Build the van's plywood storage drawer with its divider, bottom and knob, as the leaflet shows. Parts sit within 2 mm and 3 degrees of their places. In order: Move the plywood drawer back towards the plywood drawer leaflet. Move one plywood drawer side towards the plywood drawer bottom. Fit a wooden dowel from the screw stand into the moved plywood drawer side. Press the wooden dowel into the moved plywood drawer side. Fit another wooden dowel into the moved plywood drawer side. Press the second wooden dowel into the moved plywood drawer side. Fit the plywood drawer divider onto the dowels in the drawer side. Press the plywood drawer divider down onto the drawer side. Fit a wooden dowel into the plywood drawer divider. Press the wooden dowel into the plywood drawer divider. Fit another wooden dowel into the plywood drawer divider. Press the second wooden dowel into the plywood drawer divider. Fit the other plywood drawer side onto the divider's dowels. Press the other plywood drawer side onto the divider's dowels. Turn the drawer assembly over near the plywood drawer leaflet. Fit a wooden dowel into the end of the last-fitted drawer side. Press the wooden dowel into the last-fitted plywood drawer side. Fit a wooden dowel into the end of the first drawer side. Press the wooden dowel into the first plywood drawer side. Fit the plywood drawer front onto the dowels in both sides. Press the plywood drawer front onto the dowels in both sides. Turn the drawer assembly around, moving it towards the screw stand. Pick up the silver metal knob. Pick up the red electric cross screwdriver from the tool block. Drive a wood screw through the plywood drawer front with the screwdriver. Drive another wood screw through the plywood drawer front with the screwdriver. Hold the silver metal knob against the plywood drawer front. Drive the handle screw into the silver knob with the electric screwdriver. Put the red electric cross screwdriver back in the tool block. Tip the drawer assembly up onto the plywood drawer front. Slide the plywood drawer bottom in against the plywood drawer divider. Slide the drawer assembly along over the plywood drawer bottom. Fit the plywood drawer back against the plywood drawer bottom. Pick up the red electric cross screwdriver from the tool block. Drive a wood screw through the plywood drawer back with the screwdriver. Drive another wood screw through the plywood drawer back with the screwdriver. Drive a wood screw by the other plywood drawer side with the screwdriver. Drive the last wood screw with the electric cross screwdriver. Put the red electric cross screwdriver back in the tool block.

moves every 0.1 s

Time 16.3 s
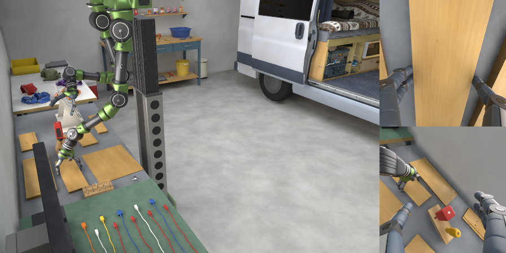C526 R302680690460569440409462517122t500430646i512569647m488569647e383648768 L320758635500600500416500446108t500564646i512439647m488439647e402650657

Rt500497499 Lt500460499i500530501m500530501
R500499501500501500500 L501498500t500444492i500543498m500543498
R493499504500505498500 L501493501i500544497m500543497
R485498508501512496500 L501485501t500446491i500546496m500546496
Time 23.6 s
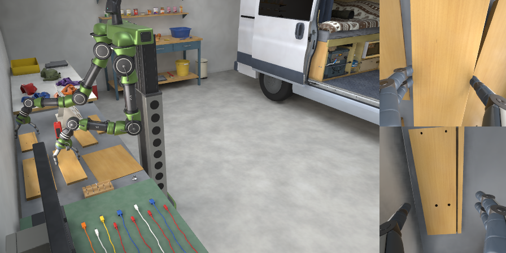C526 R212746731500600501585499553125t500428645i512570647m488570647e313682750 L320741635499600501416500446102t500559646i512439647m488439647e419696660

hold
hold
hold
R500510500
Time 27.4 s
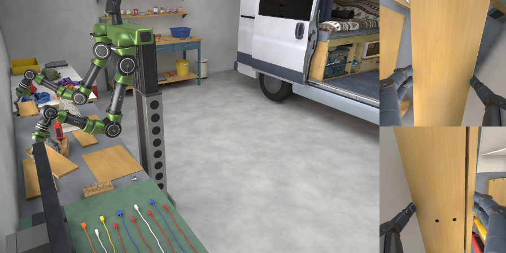C526 R222694737499600500586500552102t500442645i512561647m488561647e313682752 L313708594504600501435503424102t500559646i512439647m488439647e390691645

R516425508
R516426508
R515431508
R513439507
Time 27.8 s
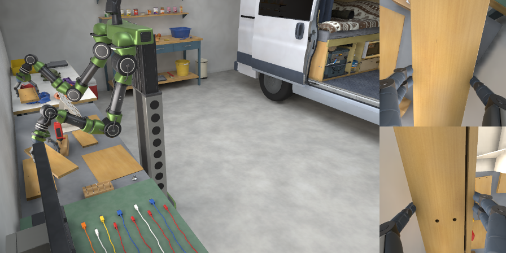C526 R227669739499600500586500552102t500442645i512561647m488561647e304676753 L313708594504600500435503424102t500559646i512439647m488439647e389691645

R510453506
R508466504
R505480502
R503489501
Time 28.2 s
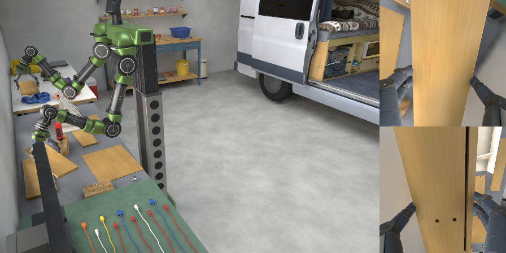C526 R229659741500600500585500552102t500442645i512561647m488561647e298671753 L313708594504600500435503424102t500559646i512439647m488439647e389691645

hold
hold
hold
B500499499
B501494493
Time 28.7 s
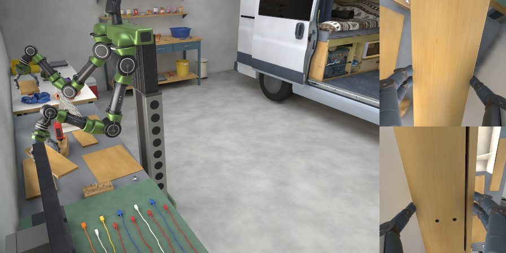C526 R229658741500600500586500552102t500442645i512561647m488561647e297670753 L312708594504600500435503424102t500559646i512439647m488439647e389691645

B504485481
B507475467
Li500545496 B510466454
B511458443
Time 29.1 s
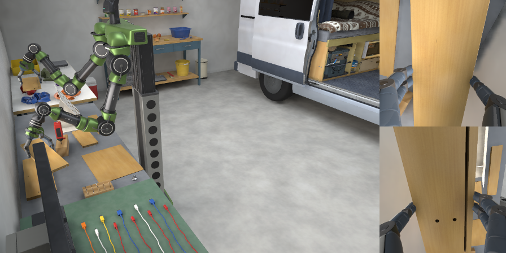C526 R225658764500600501590500544102t500442645i512561647m488561647e294670771 L295708610503600500428503431103t500559646i512439647m488439647e375691655

B512451435
B513447430
L504497501 B513445427
B512445427
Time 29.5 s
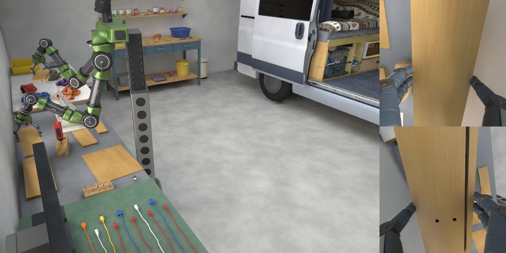C526 R223658820500600500597500524102t500442645i512561647m488561647e293670811 L259708655504600499415503448102t500559646i512439647m488439647e348691680

B512448430
B511452435
B510458443
B509465453
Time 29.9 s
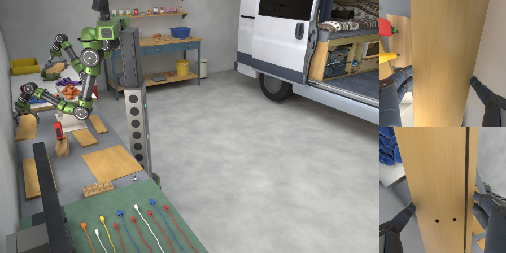C526 R234659872500600500600500504102t500442645i512561647m488561647e300670848 L236708703504600498406503465102t500559646i512439647m488439647e328691709

B507475465
B505485479
B502494492
hold
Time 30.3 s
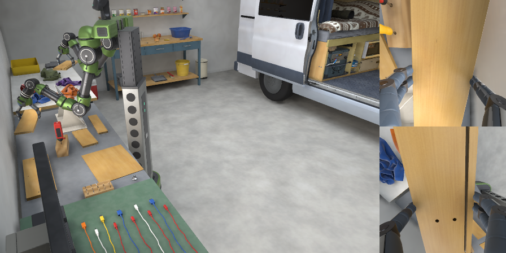C526 R240659889500600500600500497102t500442645i512561647m488561647e304670861 L230708721503600498404503472102t500559646i512439647m488439647e322691721

hold
hold
hold
hold
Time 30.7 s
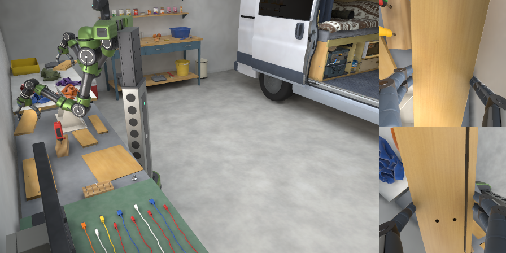C526 R240658888500600500600500497102t500442645i512561647m488561647e304670861 L230708719503600498404503472102t500559646i512439647m488439647e322691721

hold
hold
hold
hold
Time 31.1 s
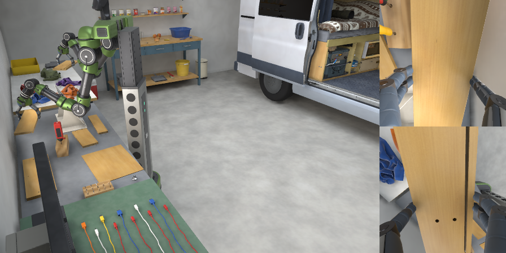C526 R240658889500600500600500497102t500442645i512561647m488561647e304670861 L230708720503600498404503472102t500559646i512439647m488439647e322691721

hold
hold
L501499501
L497506505499499500500
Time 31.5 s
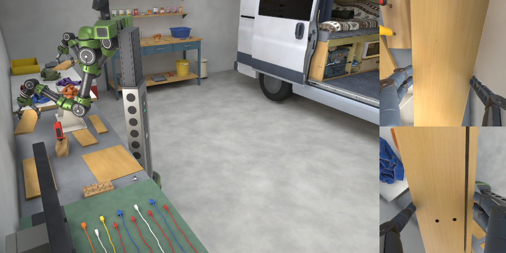C526 R240658888500600500600500497102t500442645i512561647m488561647e304670861 L230708720503600498404503472102t500559646i512439647m488439647e322691721

L493515510499497500500
L487528518499495500500
L482538525499493501500
L478546530499492501500
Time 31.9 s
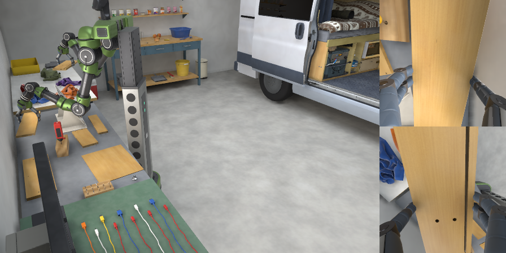C526 R240658888500600500600500497102t500442645i512561647m488561647e304670861 L226715724504600498405503468102t500559646i512439647m488439647e321691723

L475551533498491501500
L474553535498491501500
L474554536498491501500
L476549533499491501500
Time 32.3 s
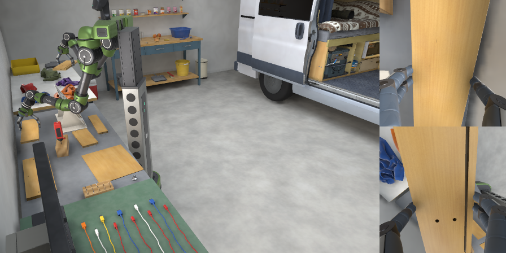C526 R240658888500600500600500497102t500442645i512561647m488561647e304670861 L217734736504600496409502458102t500559646i512439647m488439647e314688728

L480542528499492501500
L485531521499494501500
L490520514499496501500
L495510508
